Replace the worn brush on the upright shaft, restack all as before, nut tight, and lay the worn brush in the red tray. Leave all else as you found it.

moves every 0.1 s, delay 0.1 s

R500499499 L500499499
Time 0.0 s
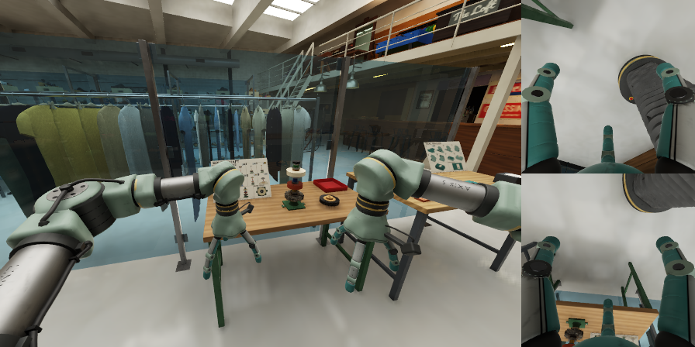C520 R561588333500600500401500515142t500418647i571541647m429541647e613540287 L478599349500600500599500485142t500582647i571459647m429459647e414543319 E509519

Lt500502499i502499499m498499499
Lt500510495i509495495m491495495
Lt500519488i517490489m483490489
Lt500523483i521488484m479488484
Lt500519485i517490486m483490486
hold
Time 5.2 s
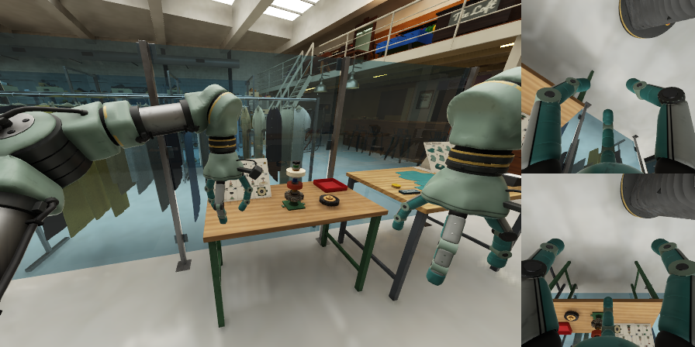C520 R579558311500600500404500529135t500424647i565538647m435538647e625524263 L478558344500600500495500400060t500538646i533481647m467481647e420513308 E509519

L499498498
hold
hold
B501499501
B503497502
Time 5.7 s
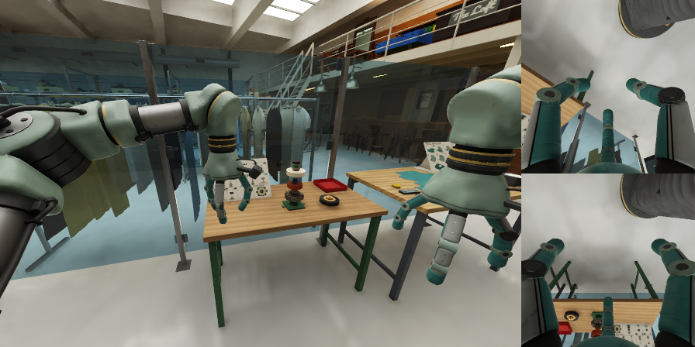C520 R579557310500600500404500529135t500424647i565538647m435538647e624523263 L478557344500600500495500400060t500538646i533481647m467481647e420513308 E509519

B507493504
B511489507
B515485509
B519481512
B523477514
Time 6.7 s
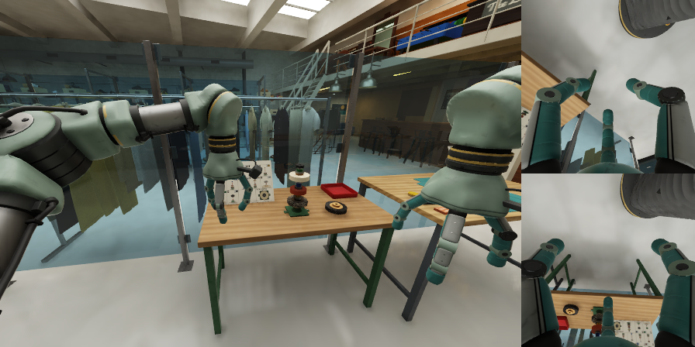C520 R579557311500600500404500529135t500424647i565538647m435538647e623523261 L479557344500600500495500400060t500538646i533481647m467481647e419513307 E509519

B543459526
B545456528
B548454529
B550452530
B552450532
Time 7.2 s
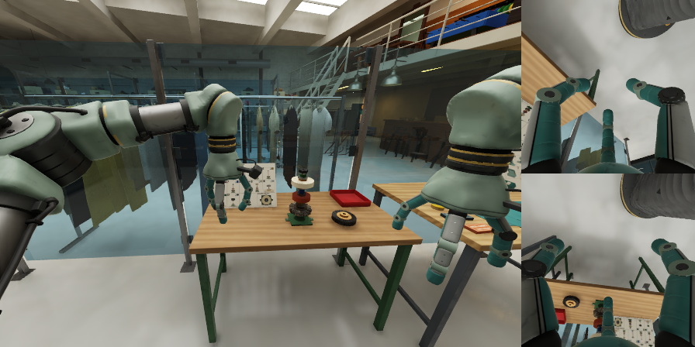C520 R579557311500600500404500529135t500424647i565538647m435538647e625524264 L478557344500600500495500400060t500538646i533481647m467481647e420513308 E509519

B554448533
B555447534
B556446534
B557445535
B559445535
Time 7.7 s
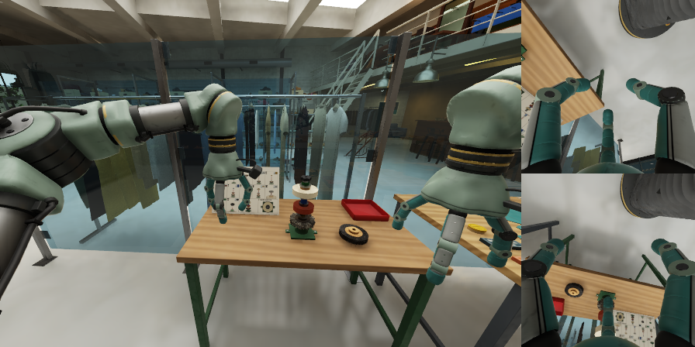C520 R579557310500600500404500529135t500424647i565538647m435538647e624523264 L478557344500600500495500400060t500538646i533481647m467481647e420513308 E509519

B559444535
B559444535
B558444536
B558445535
B557446535
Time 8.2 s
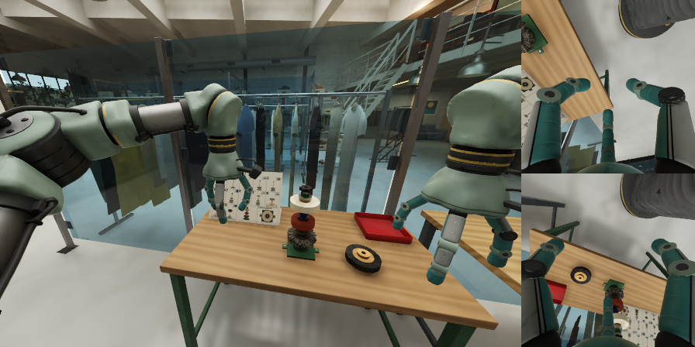C520 R579557310500600500404500529135t500424647i565538647m435538647e621523259 L478557344500600500495500400060t500538646i533481647m467481647e417513306 E509519

B556447534
B554448533
B552449532
B551451531
B549453530
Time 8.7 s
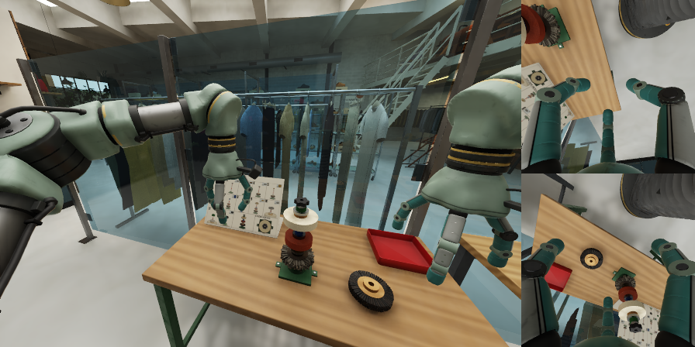C520 R579557310500600500404500529135t500424647i565538647m435538647e622523260 L478557344500600500495500400060t500538646i533481647m467481647e417513306 E509519

B547455528
B544458527
B541461525
B537463523
B534466521
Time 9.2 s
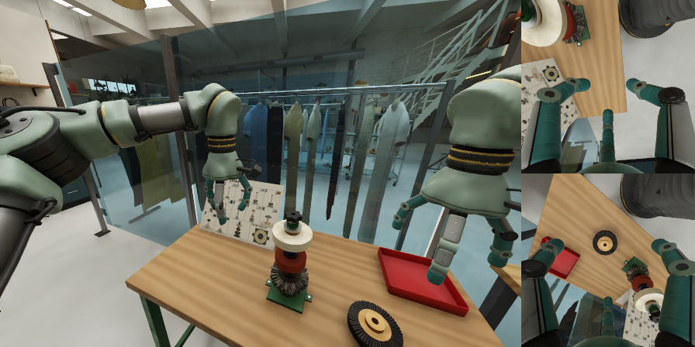C520 R579557310500600500404500529135t500424647i565538647m435538647e622523260 L478557344500600500495500400060t500538646i533481647m467481647e418513306 E509519

B531469519
B528473517
B524476515
B521480513
B517484511
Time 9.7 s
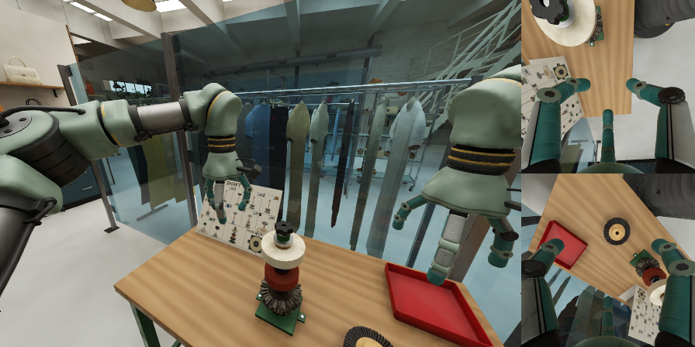C520 R579557310500600500404500529135t500424647i565538647m435538647e623523261 L478557344500600500495500400060t500538646i533481647m467481647e418513307 E509519

B513488508
B508491505
B504495503
hold
hold
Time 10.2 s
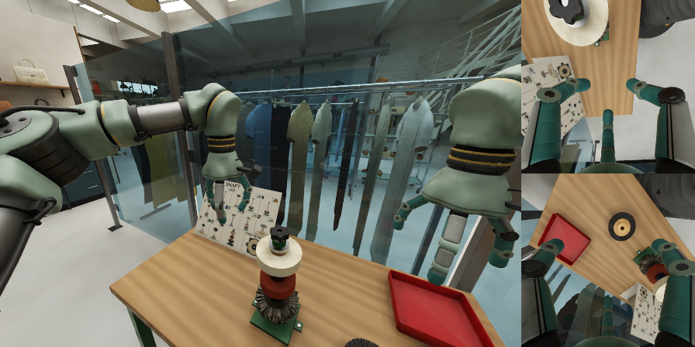C520 R579557310500600500404500529135t500424647i565538647m435538647e624523263 L478557344500600500496500400060t500538646i533481647m467481647e419513307 E509519

hold
L499500500
hold
hold
hold
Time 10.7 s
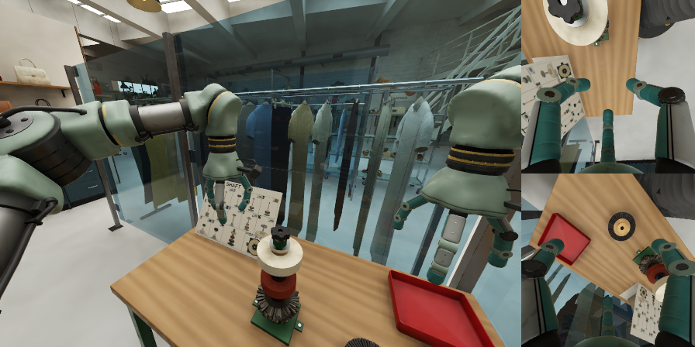C520 R579557310500600500404500529135t500424647i565538647m435538647e624523263 L478557344500600500495500400060t500538646i533481647m467481647e420513308 E509519

hold
E499502
E488519
E469547
E451576
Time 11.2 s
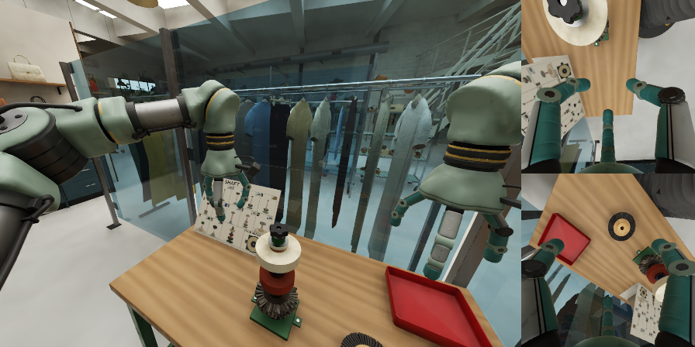C521 R577557312500600500404500527135t500424647i565538647m435538647e624523266 L476557344500600500497500400060t500538646i533481647m467481647e418512306 E508521

E442590
E448580
E466553
hold
hold
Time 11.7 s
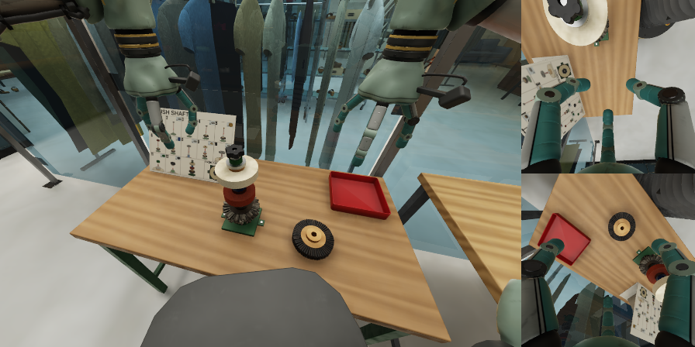C543 R554548330500600500400500503135t500424647i565538647m435538647e610514296 L448548337500600500521500402060t500538646i533481647m467481647e401503286 E494542

hold
hold
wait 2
L506500500500497500500
L513501501500493500500
L524503503500488500500
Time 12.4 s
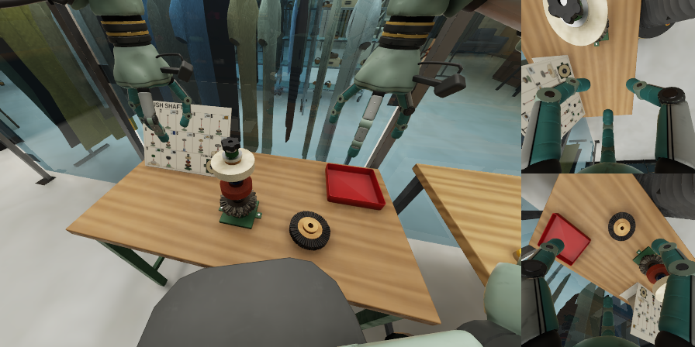C544 R553547331500600500400500502135t500424647i565538647m435538647e610513298 L447547336500600500523500403060t500538646i533481647m467481647e401503286 E493543

L532504504500483500500
L538505505500480500500
L541505505500479500500
L541505505501479500500
L542505505501479500500
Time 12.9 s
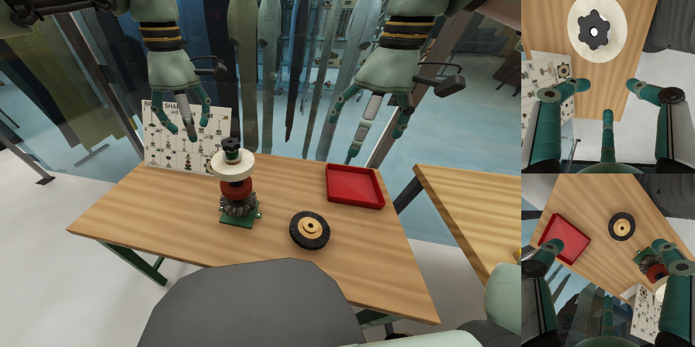C544 R553547331500600500400500502135t500424647i565538647m435538647e609513298 L462550339499600499549500413060t500538646i533481647m467481647e413504294 E493543

L540505505501479499500
L537505505500480499500
L529504504500484499500
L521502502500489500500
L511501500501494500500
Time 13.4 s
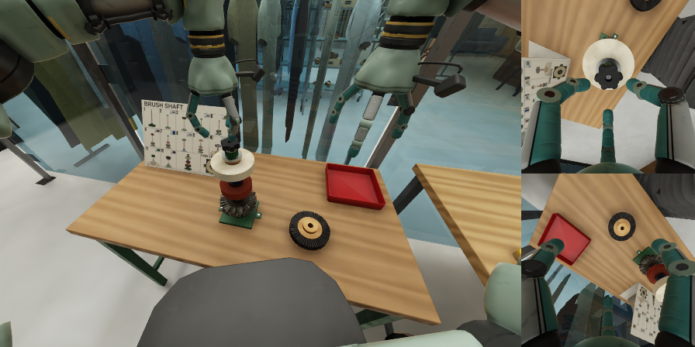C544 R553547331500600500400500502135t500424647i565538647m435538647e609513298 L478552342500600500570500429060t500538646i533481647m467481647e423505299 E493543

hold
hold
hold
R499499499
L499500499
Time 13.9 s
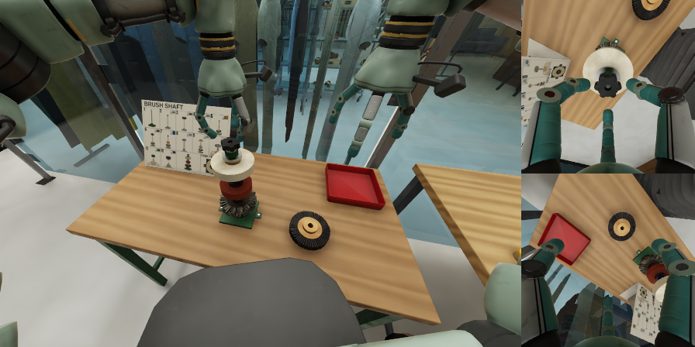C544 R553547331500600500400500502135t500424647i565538647m435538647e609513298 L481552342500600500574500433060t500538646i533481647m467481647e426505300 E493543

L499508499
L499516498
L499522498
L498522498500499499500
L499515499
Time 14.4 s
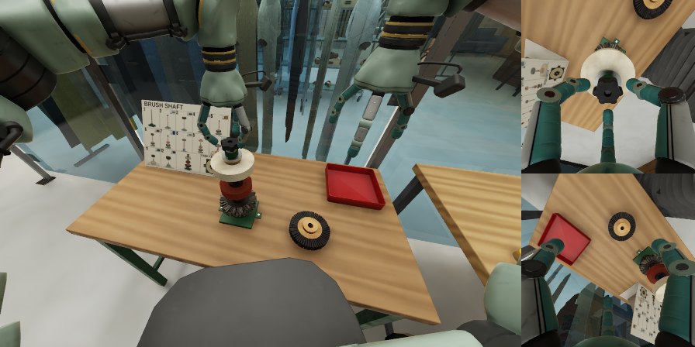C544 R553547331500600500400500502135t500424647i565538647m435538647e609513298 L481558342500600500574500433060t500538646i533481647m467481647e424508301 E493543

hold
hold
L499499498t500496500i496502500m504502500
L499499498t500488500i490506500m510506500
Lt500488500i490506500m510506500
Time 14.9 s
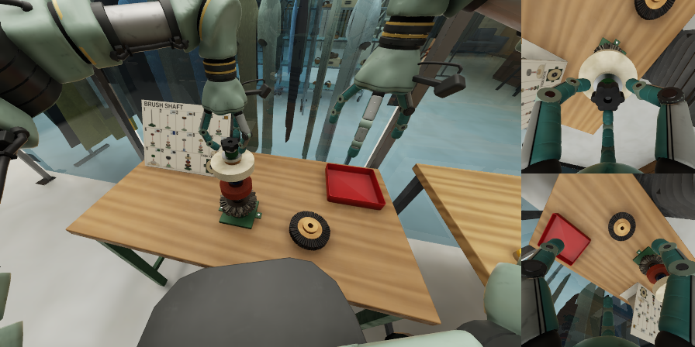C544 R553547331500600500400500502135t500424647i565538647m435538647e609513298 L481561342500600500574500433056t500536646i531482647m469482647e423510302 E493543

Lt500488500i489506500m511506500
Lt500497500i498501500m502502500
Lt500493497i490506495m511506495
Lt500484492i478513487m522513487
Lt500475486i468519478m532519478
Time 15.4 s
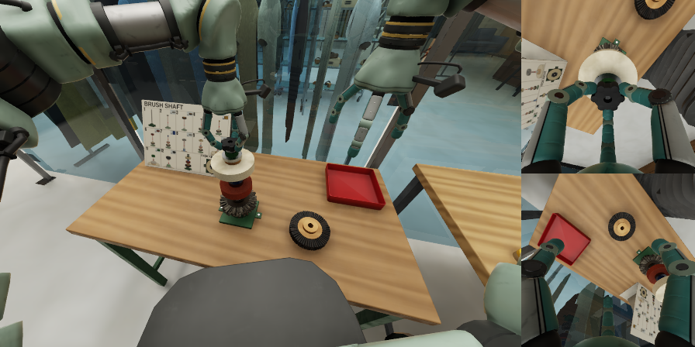C544 R553547331500600500400500502135t500424647i565538647m435538647e609513298 L481561342500600500574500433035t500525646i522487646m477487647e423510302 E493543

L499498499500500500500t500475486i468519477m533519477
Lt500474486i466519476m534519476
Lt500475486
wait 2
L500497499500479500500
L500497499500457500500
L500497499500439500500e501507504
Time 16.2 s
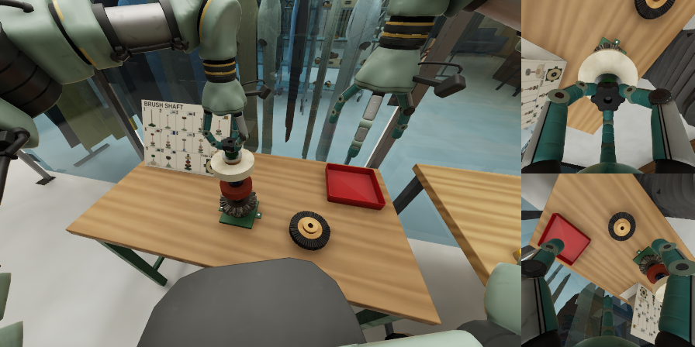C544 R553547331500600500400500502135t500424647i565538647m435538647e609513298 L481561342500600500581500442032t500523645i521488645m479488645e423511302 E493543

L499497498500435500500
L499497498500434500500
L500497498500435500500t500477488i469518479m531518479
L500497498500435500500t500483492i475514486m524514486
L500497498500435500500i476514486e502509505
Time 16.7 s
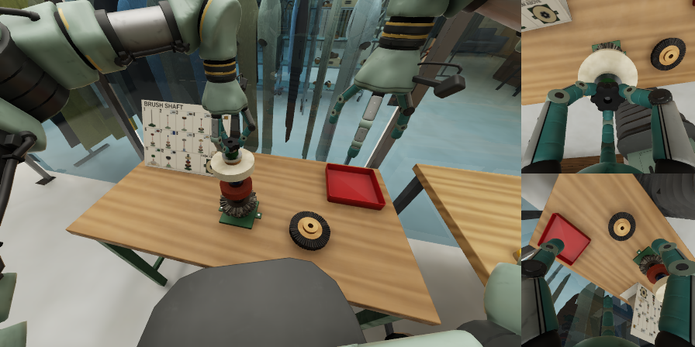C544 R553547331500600500400500502135t500424647i565538647m435538647e610513298 L480561342500600500594500533032t500523645i521488645m479487645e422514303 E493543

L500497498500435500500t500481490i472516483m527516483
L500497498500435500500t500478489i469517480m530518480
L500497498500435500500t500475486i466519476m533519476
L500497498500435500500
L500497498500435500500
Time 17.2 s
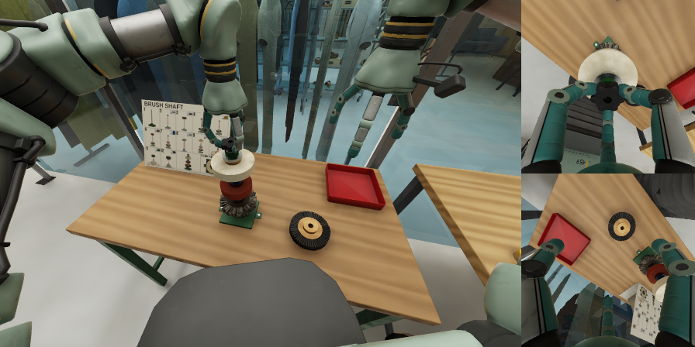C544 R553547331500600500400500502135t500424647i565538647m435538647e610513298 L480561342500600500526500596032t500523645i522488645m479487645e422517305 E493543

L501497498500435500500i466518476m533519477e503511505
L501497498500435500500
L501497498500434500500
L501497498500435500500
L501497498500435500500
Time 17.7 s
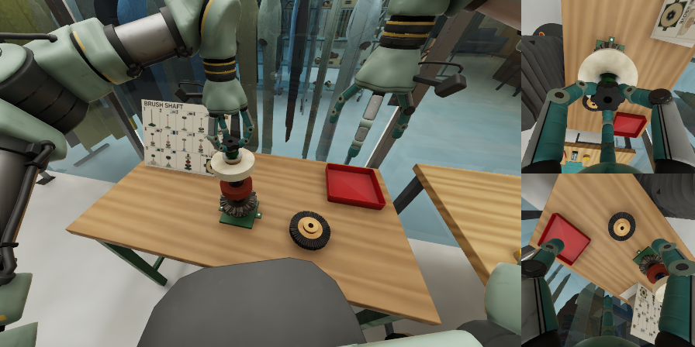C544 R553547331500600500400500502135t500424647i565538647m435538647e610513298 L480561342500600500435500576031t500523645i522488645m480487645e423521307 E493543

L501497498500435500500
L501497498500435500500e504514506
L501497499501435500500
L501497499501435500500e503509504
L501497499500435500500
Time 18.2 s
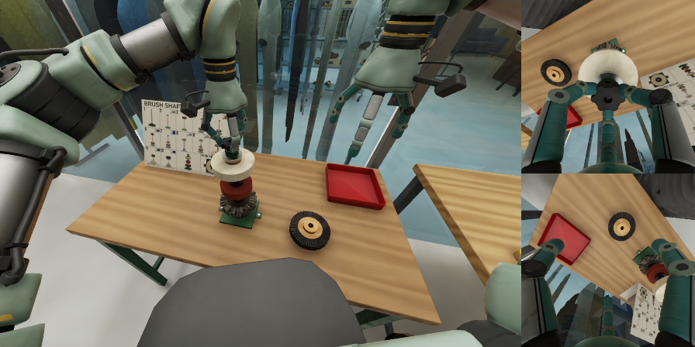C544 R553547331500600500400500502135t500424647i565538647m435538647e610513298 L480561342500600500400500499031t500523645i522489645m480488645e423525308 E493543

L501497499500438500500
L500497499500456500500
Li465516476m532518477
hold
hold
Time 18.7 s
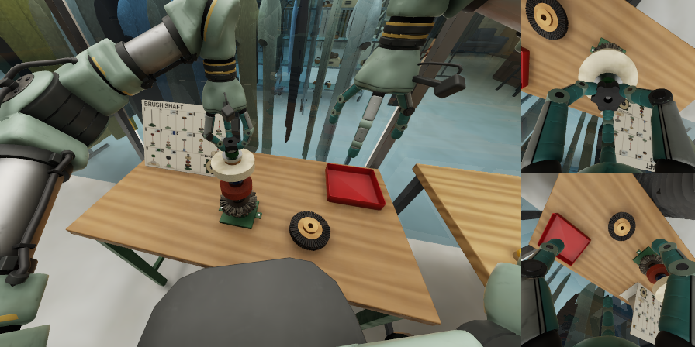C544 R553547331500600500400500502135t500424647i565538647m435538647e610513298 L480561342500600500429500429031t500523645i521489645m479488645e424528309 E493543

L500497499
Lt500480490i473513484m526514484
L500497499500499500500t500493497i490505496m510505496
L500497499500498500500t500501500i501500500m499500500
Lt500502500i502499500m498499500
L500498499501501500500t500502500i502498500m498498500
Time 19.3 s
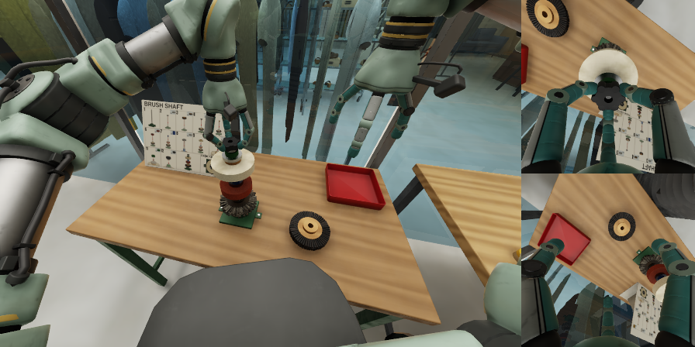C544 R553547331500600500400500502135t500424647i565538647m435538647e609513298 L480561342500600499431500428036t500526646i523488646m477488646e424528309 E493543

L500498498501505500500t500503500i503498500m497498500
L500499498500509500500t500510500i508494500m490494500
L499499498500516500500t500513501i508495501
L499499499500525500500t500509501m493496501
L498499499500540500500t500503501i503498501
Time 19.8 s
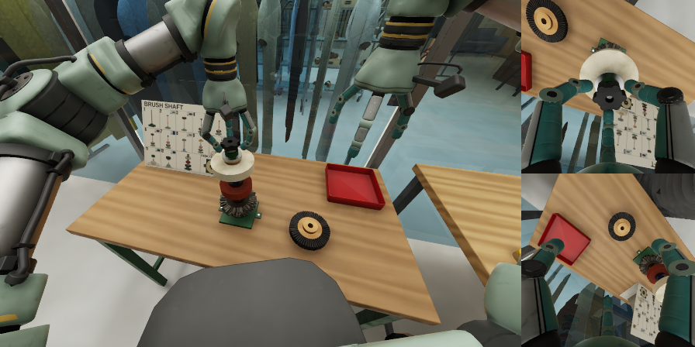C544 R553547331500600500400500502135t500424647i565538647m435538647e609513298 L481561342500600500422500437056t500538646i530483646m469482646e424527309 E493543

L499499499500555500500t500499500
L499499498500565500500i501499500
L499499498500569499500
L499498498500569500500
L499499499500569500500
